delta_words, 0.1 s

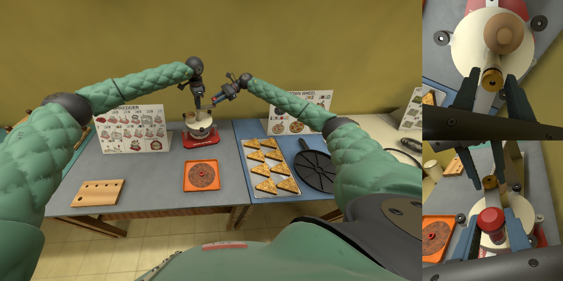R 18 460 731, -86 43 -28, -31 0 95, 31. L -79 469 700, 0 100 0, -34 0 94, 34. Base. Head -14 47. Camera 738, 0 74 67, 100 0 0

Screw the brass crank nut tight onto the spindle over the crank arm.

R right 0 close 2 L right 1 down 1 near 1 ccw 27 B500500500
